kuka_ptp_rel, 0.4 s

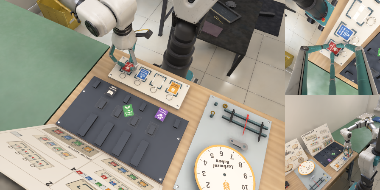R joints 97 47 -97 128 -86 87 -105, 326 -115 26, -14 -1 -99, 99 9 -14, 30, tips 0 -21 200, 19 11 200, -19 10 200. Torso joints 261. Camera 738 167 644, -45 -23 -87, -51 86 4

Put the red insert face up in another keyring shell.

GRIP(28.3)
SET_thumb({thumb_x 0.0, thumb_y -2.4, thumb_z 0.2})
SET_index({index_x 10.5, index_y 2.8, index_z 2.1})
SET_middle({middle_x -11.0, middle_y 3.0, middle_z 1.4})
